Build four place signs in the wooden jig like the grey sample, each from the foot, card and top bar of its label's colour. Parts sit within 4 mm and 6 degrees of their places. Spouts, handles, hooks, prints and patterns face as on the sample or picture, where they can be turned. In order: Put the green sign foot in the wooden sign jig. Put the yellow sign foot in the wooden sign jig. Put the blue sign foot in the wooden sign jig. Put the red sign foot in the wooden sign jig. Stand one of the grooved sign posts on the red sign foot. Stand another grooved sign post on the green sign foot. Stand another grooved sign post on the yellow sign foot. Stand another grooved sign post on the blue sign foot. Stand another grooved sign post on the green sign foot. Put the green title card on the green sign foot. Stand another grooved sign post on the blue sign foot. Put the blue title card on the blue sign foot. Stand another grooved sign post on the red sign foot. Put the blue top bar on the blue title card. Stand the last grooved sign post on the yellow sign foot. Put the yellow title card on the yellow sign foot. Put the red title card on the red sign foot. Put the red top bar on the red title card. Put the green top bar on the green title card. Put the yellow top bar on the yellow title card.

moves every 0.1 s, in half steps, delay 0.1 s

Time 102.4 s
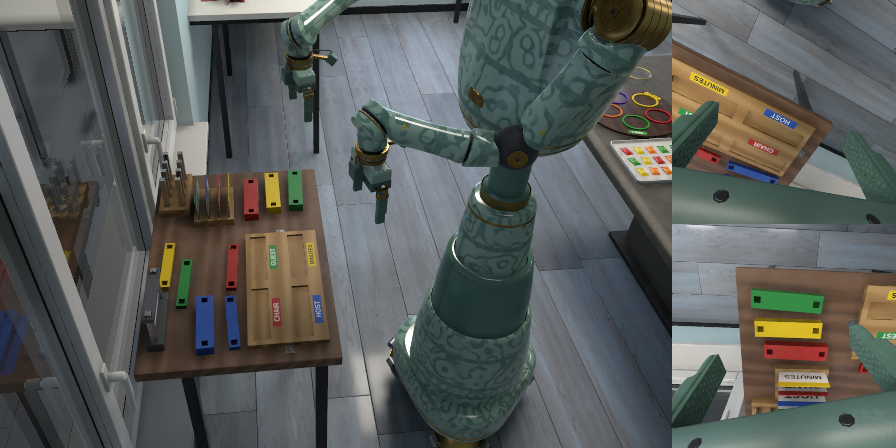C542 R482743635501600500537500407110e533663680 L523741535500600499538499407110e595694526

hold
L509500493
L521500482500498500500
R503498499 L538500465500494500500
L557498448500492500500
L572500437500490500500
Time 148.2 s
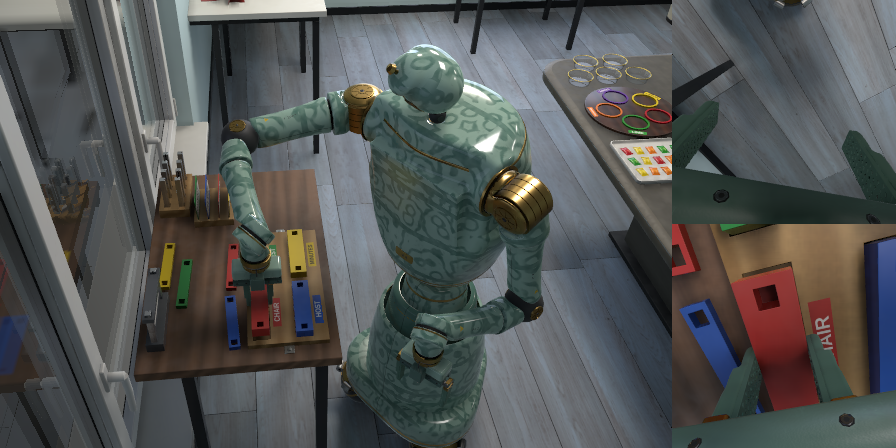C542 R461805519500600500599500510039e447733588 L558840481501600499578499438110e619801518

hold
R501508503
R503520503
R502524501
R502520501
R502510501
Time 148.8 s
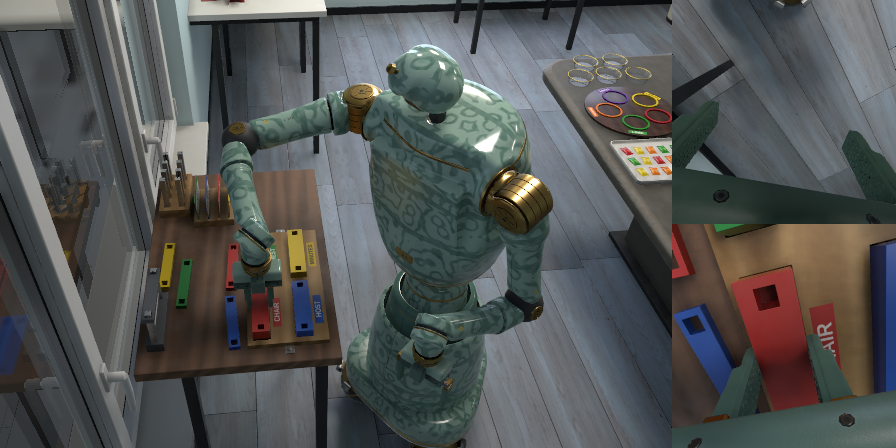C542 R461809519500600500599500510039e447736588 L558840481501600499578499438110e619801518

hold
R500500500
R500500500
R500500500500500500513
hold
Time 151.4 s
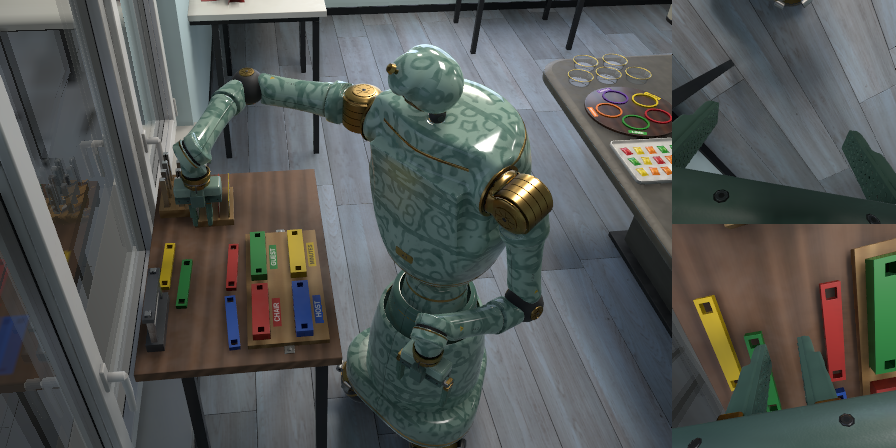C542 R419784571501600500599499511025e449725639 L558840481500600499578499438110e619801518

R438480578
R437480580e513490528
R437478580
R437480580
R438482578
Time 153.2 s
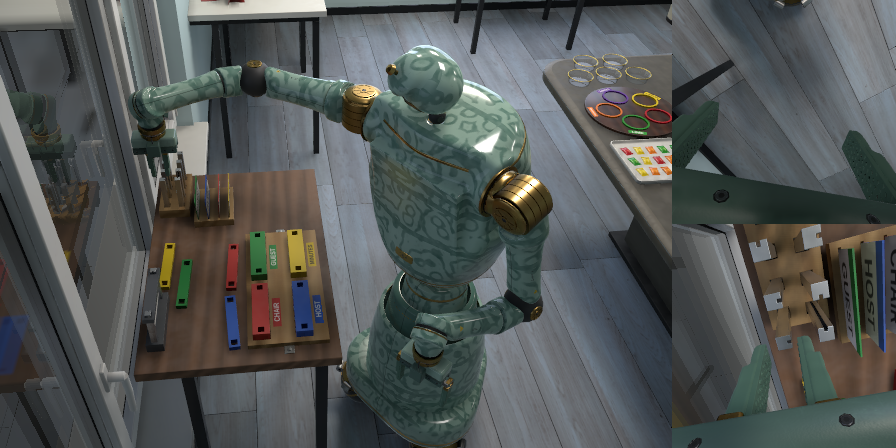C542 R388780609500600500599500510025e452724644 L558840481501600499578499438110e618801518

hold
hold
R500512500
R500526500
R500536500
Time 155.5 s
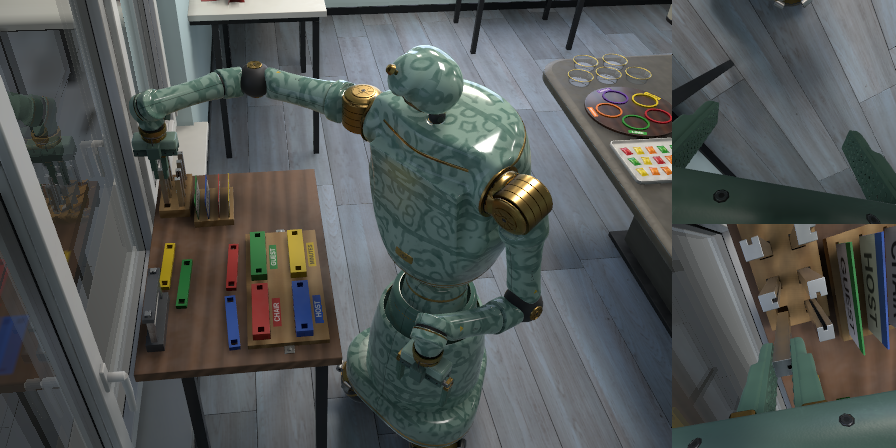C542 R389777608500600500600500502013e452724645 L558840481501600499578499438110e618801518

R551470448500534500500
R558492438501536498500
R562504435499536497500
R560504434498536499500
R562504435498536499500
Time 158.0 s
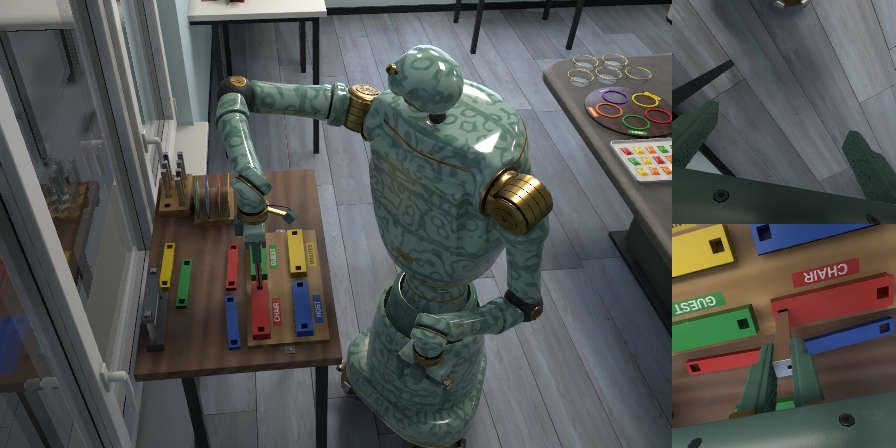C542 R459781531500600500510500401013e445712601 L558840481501600499578499438110e618801518

R500506500
R500514500
R500518500
R502518501
R502522501
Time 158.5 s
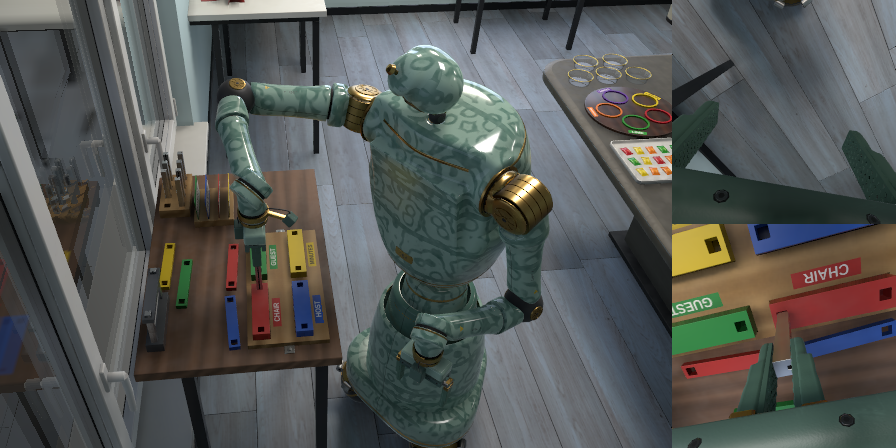C542 R459784531500600500510500401013e445714601 L558840481501600499578499438110e618801518

R502528501
R500530500
R500530500
R499524502
R501514503500500500500
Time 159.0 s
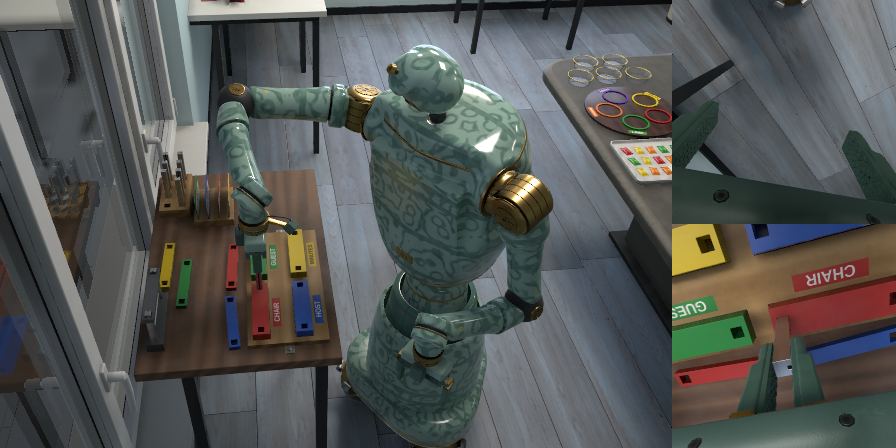C542 R459789531499600500510500401013e444716600 L558840481500600499578499438110e619801518

hold
hold
R499508502
R499504502501500498515
R500502500
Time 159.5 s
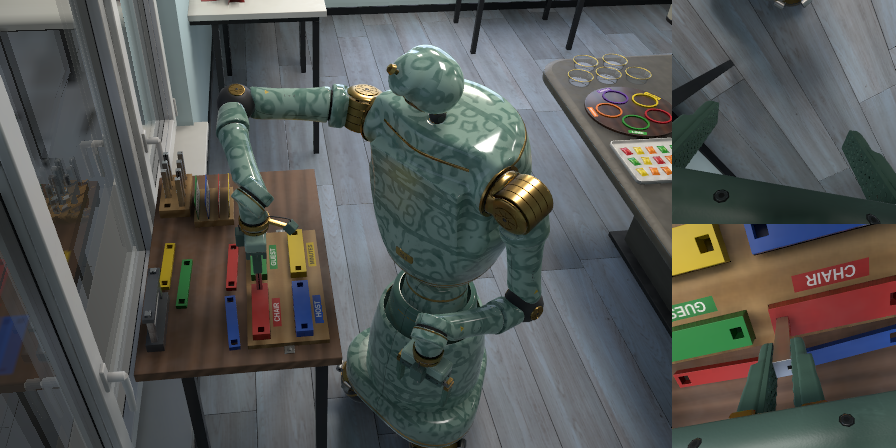C542 R459789531500600500510500401015e444716600 L558840481501600499578499438110e619801518

R502502501
hold
hold
hold
R499482502
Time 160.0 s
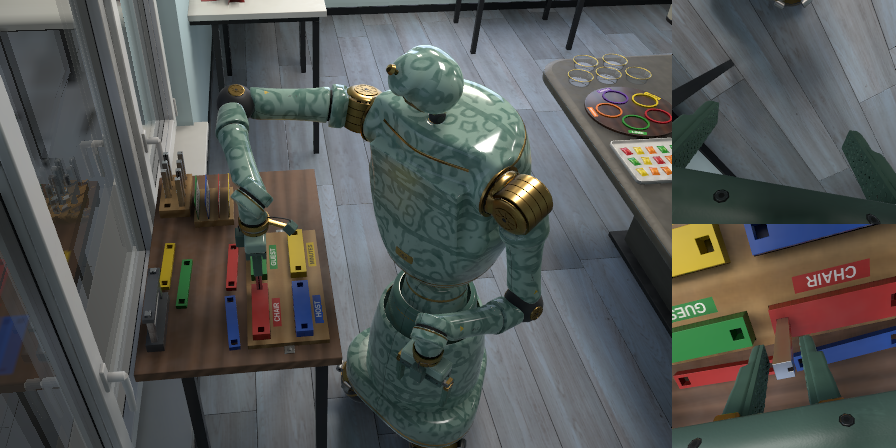C542 R460789531500600501510501401028e444716600 L558840481500600499578499438110e618801518

R499462502
R497444509
R488434521
R470450549
R452474574
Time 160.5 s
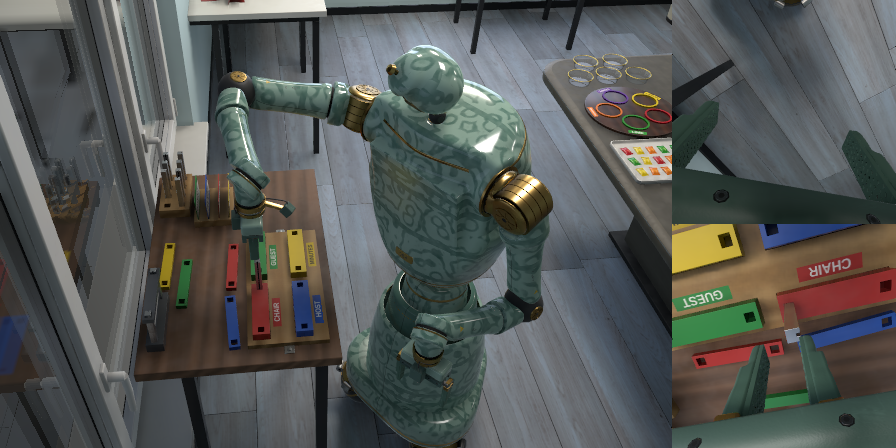C542 R456775537500600500510500401028e445709608 L558840481500600499578499438110e618801518

R444492586
R443498588500500500497
R445500589
R445500589
R442500590
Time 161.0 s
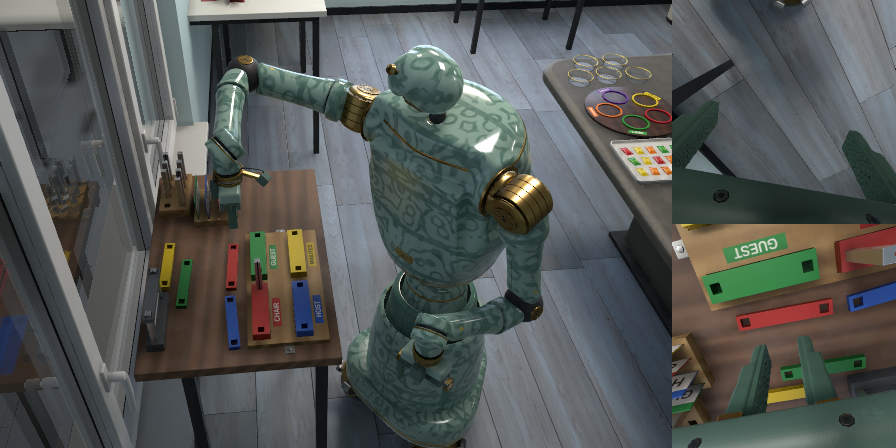C542 R440774561500600499510499401025e448714633 L558840481500600499578499438110e619801518

R442500592
R443500588
R443500588
R443500588
R443500588
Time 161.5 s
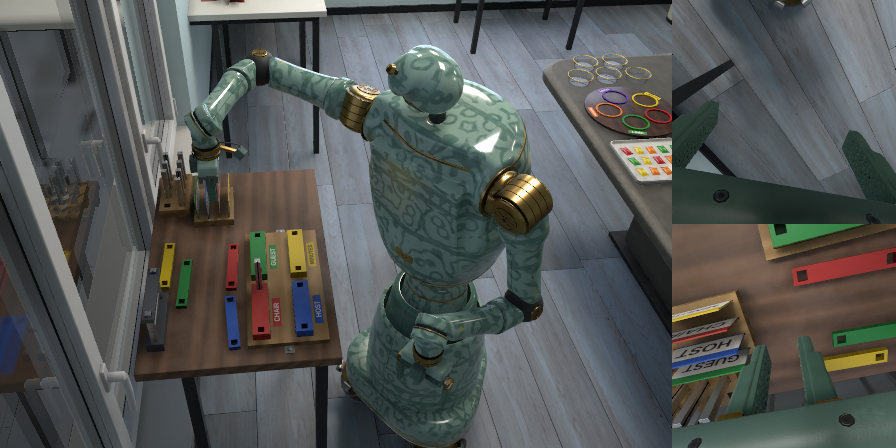C542 R424774585501600499511499401025e456720651 L558840481500600499578499438110e619801518

R442500590
R445500589
R445500589
R443500588
R442498590
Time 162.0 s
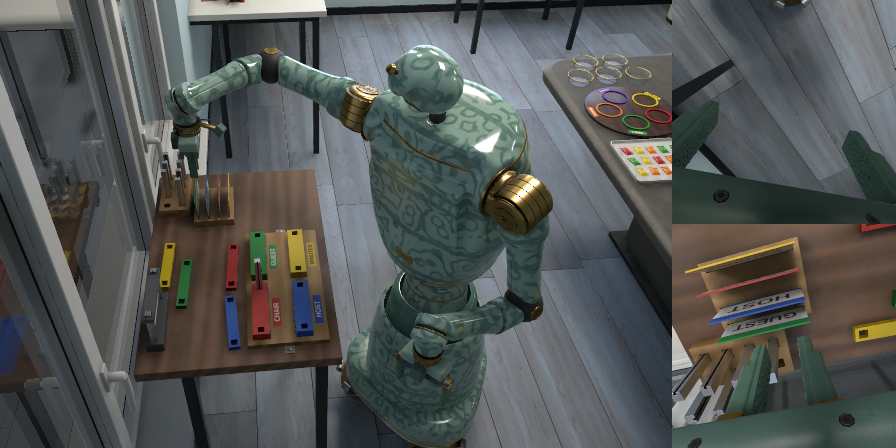C542 R409774610501600499511499401025e462723659 L558840481500600499578499438110e619801518

R443500588
R447504583
R453510570
R472520543
R488526515
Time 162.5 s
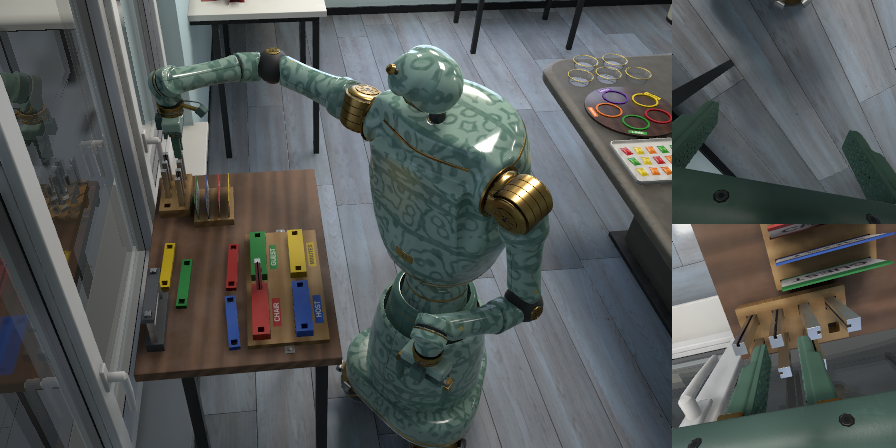C542 R396777630501600499511499401025e462723660 L558840481500600499578499438110e619801518

R497518503
hold
hold
hold
R501512498
R501526498
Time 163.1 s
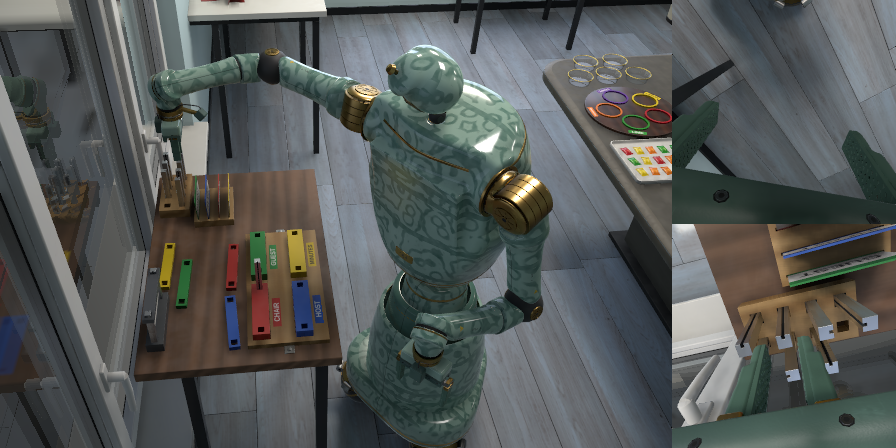C542 R395779630500600500511500401025e462724660 L558840481500600499578499438110e618801518

R500536500
R500538500
R500532500
R502524501
R502512501
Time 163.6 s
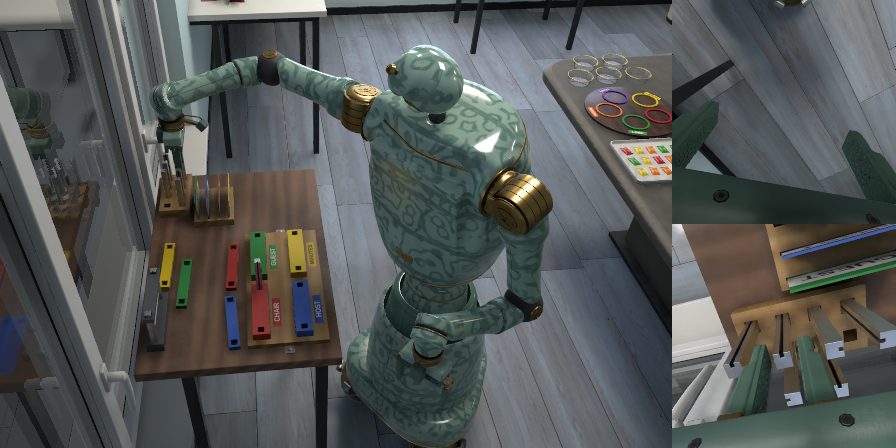C542 R395789630500600500510500401025e462725659 L558840481501600499578499438110e618801518

hold
hold
R500498500502500501475
hold
hold
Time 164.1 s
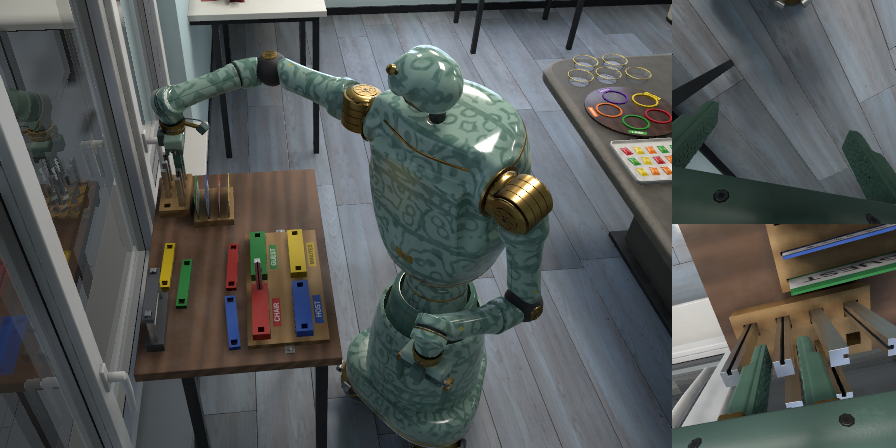C542 R395790630500600501511501401013e462725659 L558840481501600499578499438110e618801518

hold
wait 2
R501484498
R502464501500498500500
R502440501500492500500
R502422501500484500500
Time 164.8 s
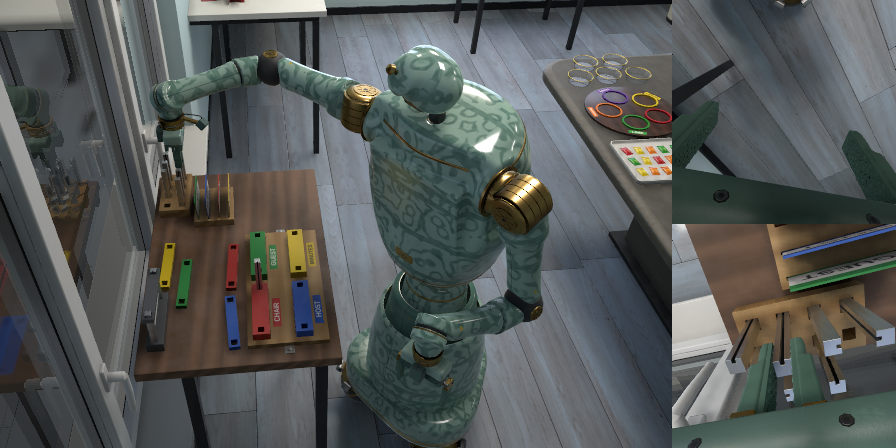C542 R396782630500600501513501401013e462724660 L558840481501600499578499438110e618801518

R503408499500474500500
R506400494500468500500
R520406475500466500500
R535418455501464498500
R548446437501464498500
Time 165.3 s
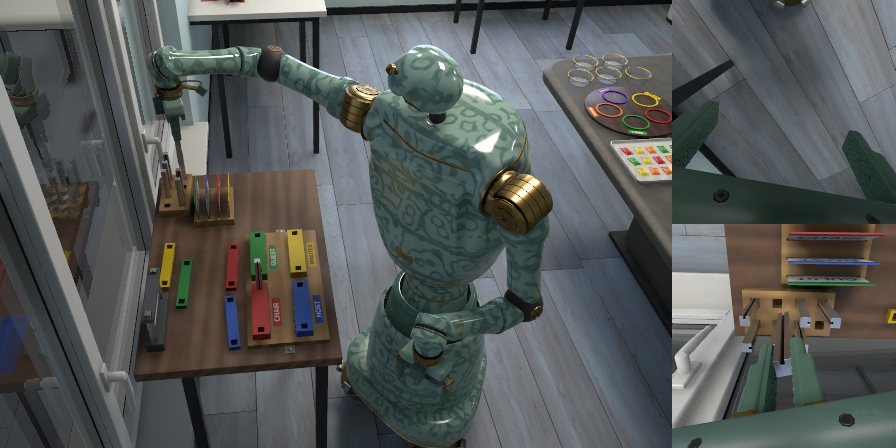C542 R400758625500600500541500409013e462721659 L558840481501600499578499438110e618801518

R556472422500464500500
R560496417501464498500
R562510416501464498500
R565514413499464497500
R565514413499464497500
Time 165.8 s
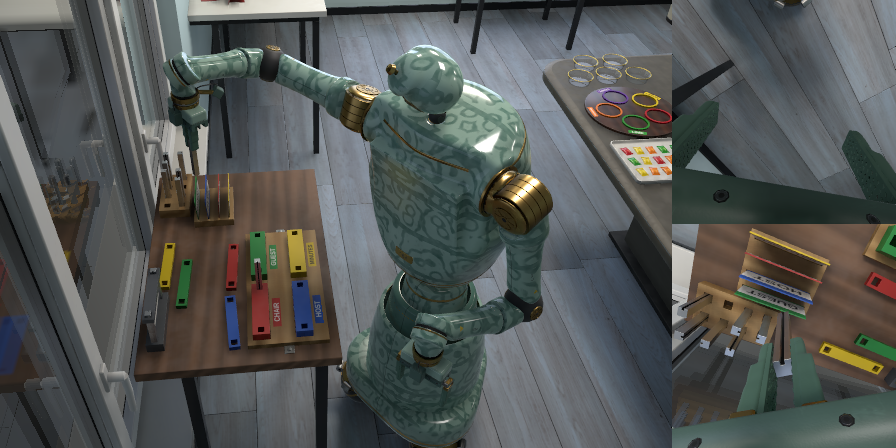C542 R416756603499600501570501428013e460720657 L558840481501600499578499438110e618801518

R565516413499464497500e483488477
R565516415499464497500e481484470 Le500500500
R565514415498464499500
R563516414500466500500
R563516414501464498500
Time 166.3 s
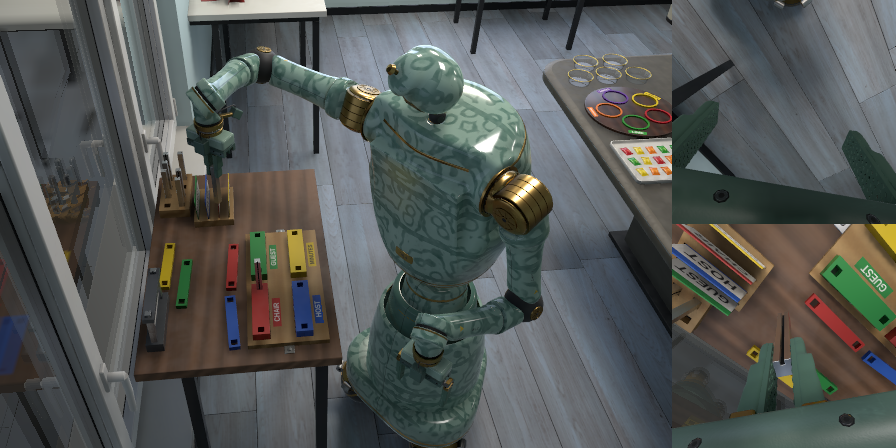C542 R433760579499600501590501456013e454717648 L558840481501600499578499438110e618801518

R564514417499464497500
R565514415498464499500
R565518415498464499500
R562526416499466497500
R561538420501464498500
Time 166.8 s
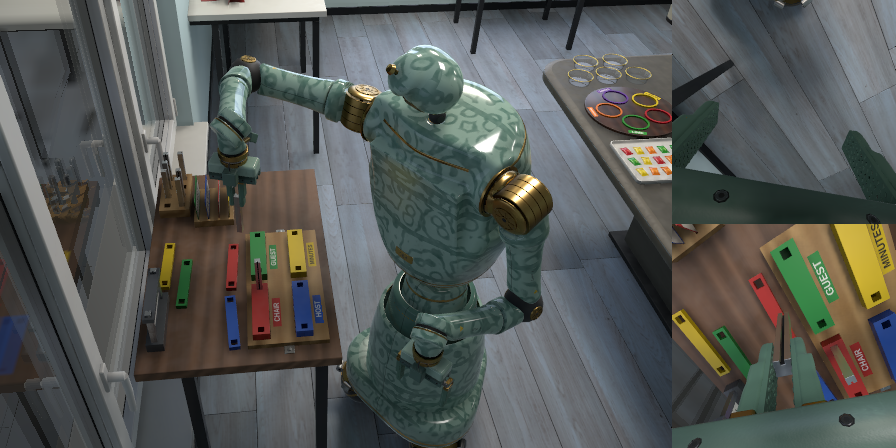C542 R450765556500600501599500488013e446716628 L558840481501600499578499438110e618801518

R548554437500466500500
R538566452498470499500
R522560474498480499500
R510544491498490499500
R504524499
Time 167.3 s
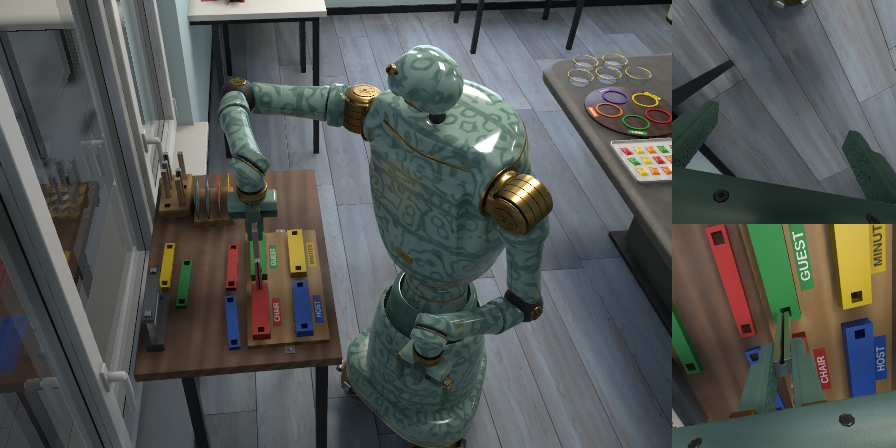C542 R458780546500600501599500511013e444723617 L558840481501600499578499438110e618801518

hold
hold
hold
R500506500
R500514500502502501500
R502518501
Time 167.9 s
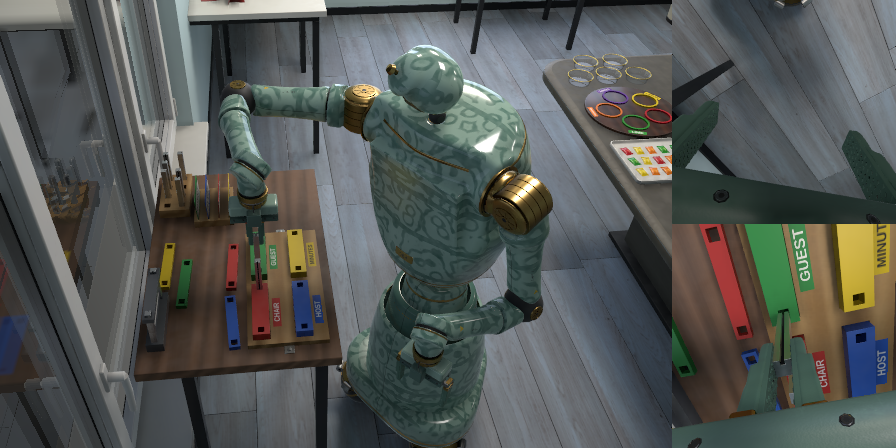C542 R458782546500600501599500511013e444725617 L558840481500600499578499438110e618801518

R502518501500500500500
R502522501
R499528502
R500532500
R500532500
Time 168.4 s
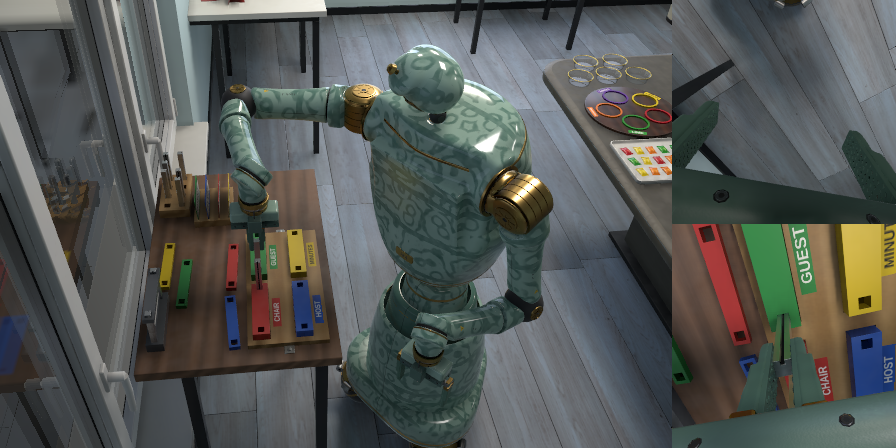C542 R458787546500600501599500510013e444727616 L558840481500600499578499438110e619801518

R499524502
hold
hold
hold
R502510501
R502504501501500498515
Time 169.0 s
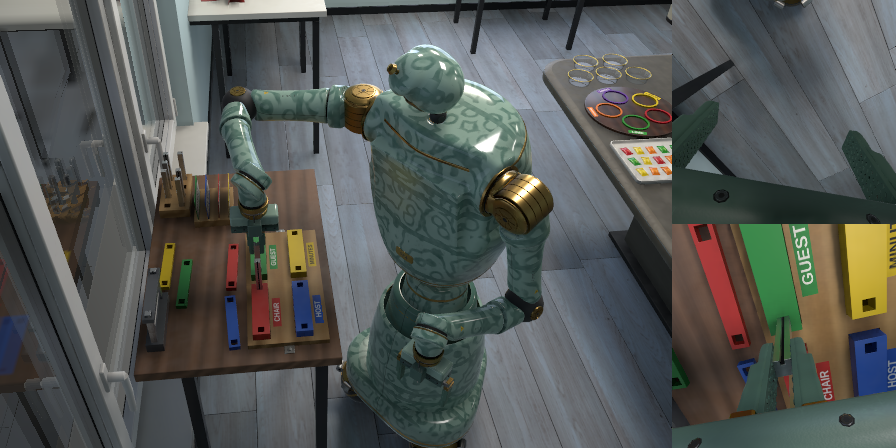C542 R458788546500600501599500510013e444728616 L558840481500600499578499438110e619801518

R502502501
R502502501500500500500
hold
hold
hold
R500484500
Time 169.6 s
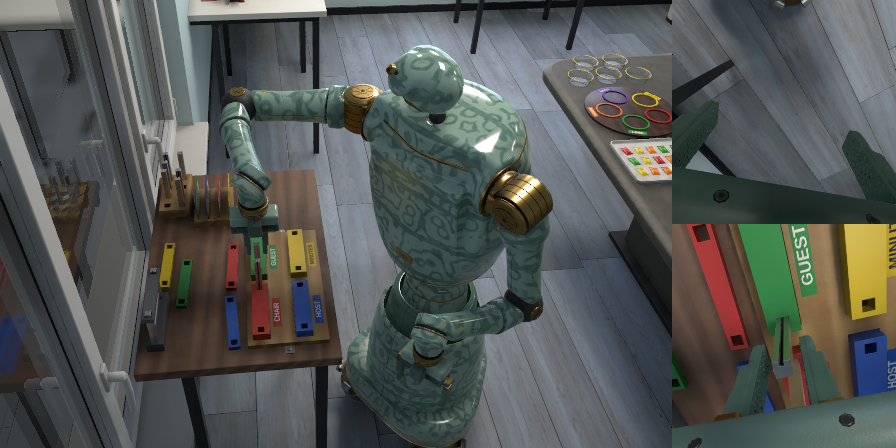C542 R458789546500600501599500510028e444728616 L558840481500600499578499438110e618801518

R499466502
R492448510
R485440524
R468452548
R453470570
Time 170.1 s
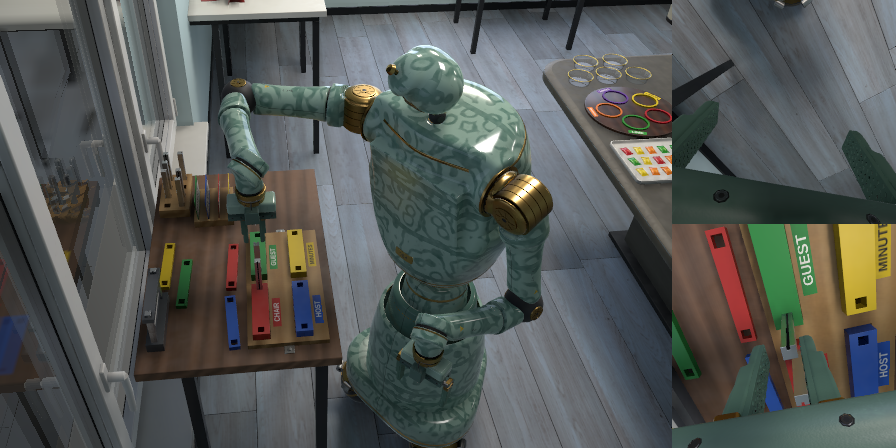C542 R455777549500600501599500510028e445722623 L558840481500600499578499438110e618801518

R447486583
R444494584500500500497
R444498584
R444500584
R444500584
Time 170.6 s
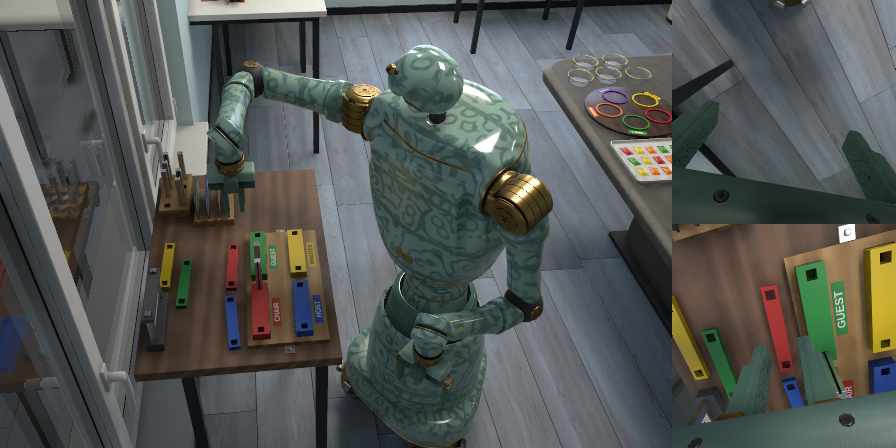C542 R440774572501600500599499510025e453723646 L558840481500600499578499438110e619801518

R444500584
R445500582
R444500584
R444500584
R447500583
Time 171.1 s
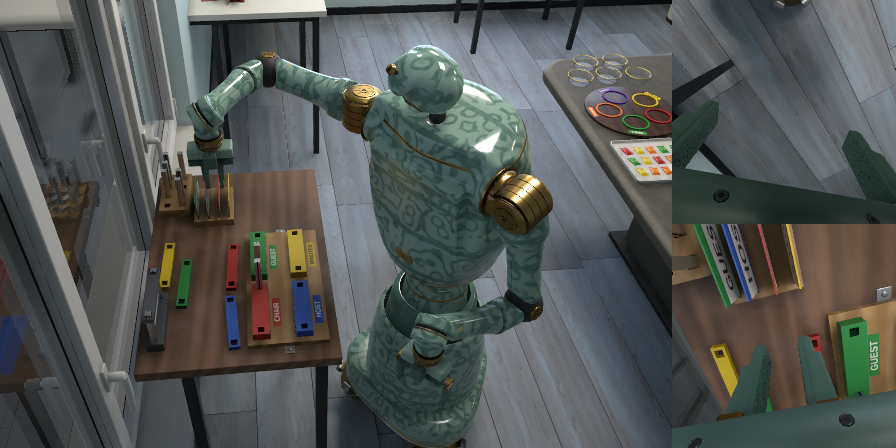C542 R424774595501600500599499510025e462724659 L558840481500600499578499438110e619801518

R447500583
R444498584
R444498584
R445500582
R445502582
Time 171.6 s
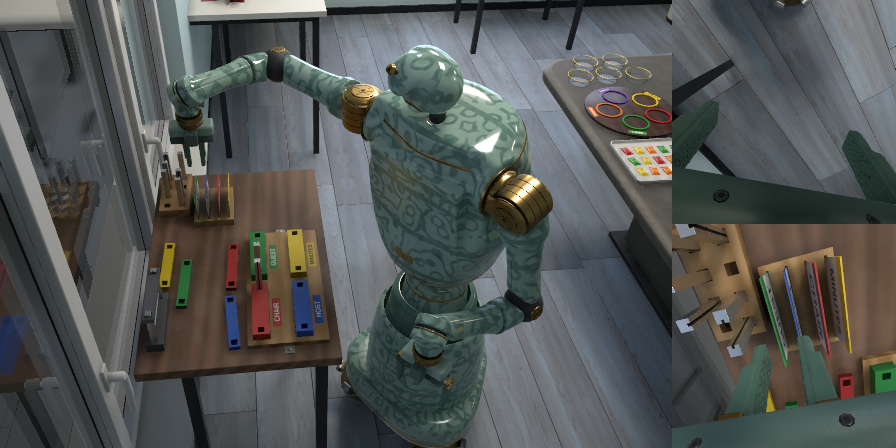C542 R409774619501600500599499510025e466724664 L558840481500600499578499438110e618801518

R445502582
R450506575
R457512565
R471518540
R486524514
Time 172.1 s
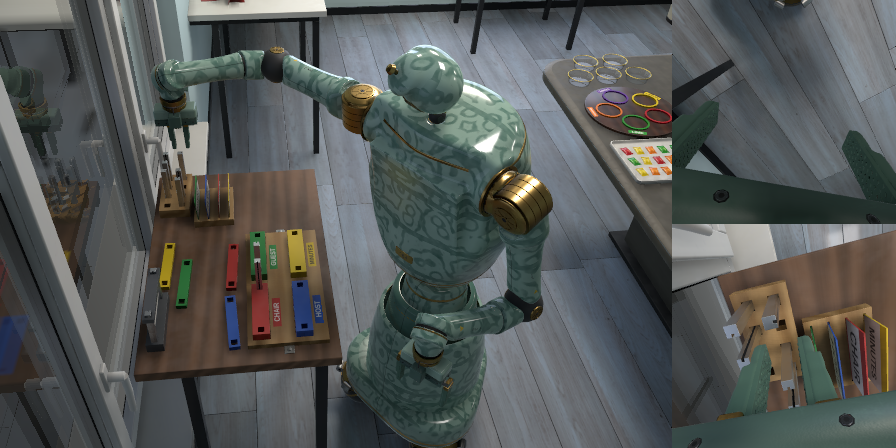C542 R396777639501600500599499510025e464724662 L558840481500600499578499438110e619801518

R497516501
R501504498
hold
hold
R500512500
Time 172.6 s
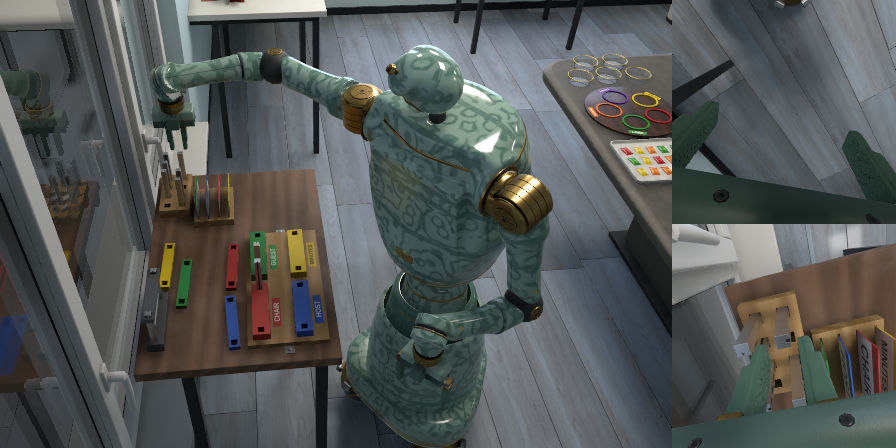C542 R395780640500600500599499510025e464725662 L558840481500600499578499438110e618801518

R500526500500498500500
R500536500
R500538500
R500532500
R500524500
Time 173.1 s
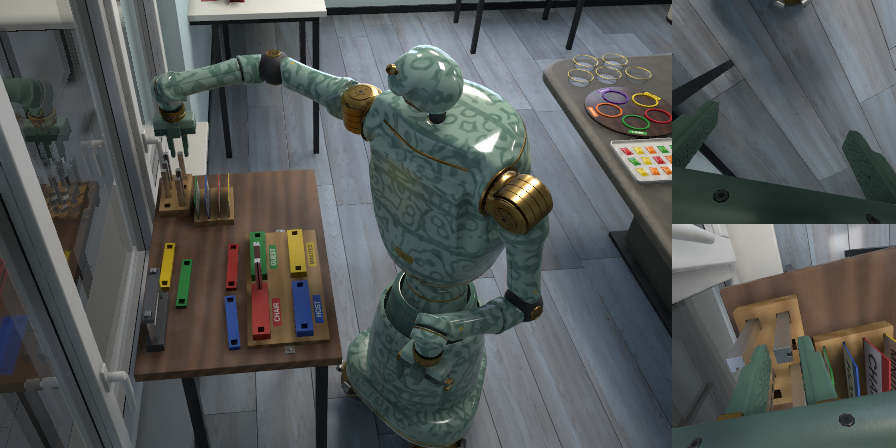C542 R394788640501600500599499511025e463726661 L558840481501600499578499438110e618801518

R502514501
hold
hold
R500498500500500500475
hold
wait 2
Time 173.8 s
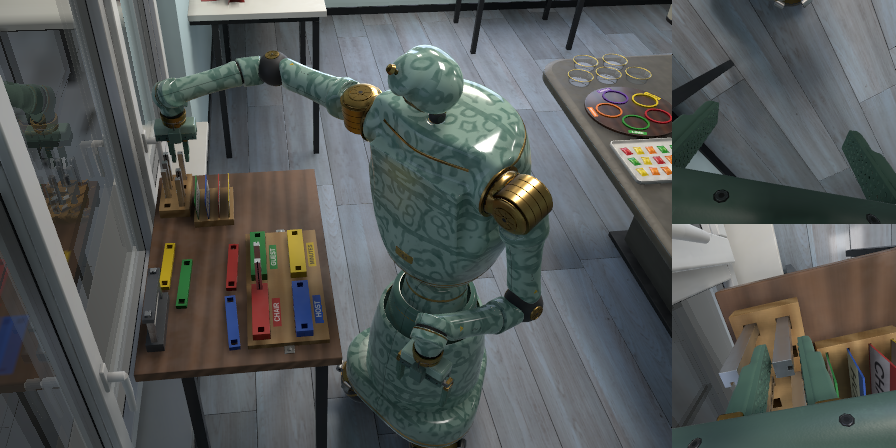C542 R394790640501600500599499511025e463726661 L558840481501600499578499438110e618801518

hold
hold
hold
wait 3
R500482500
R500464500
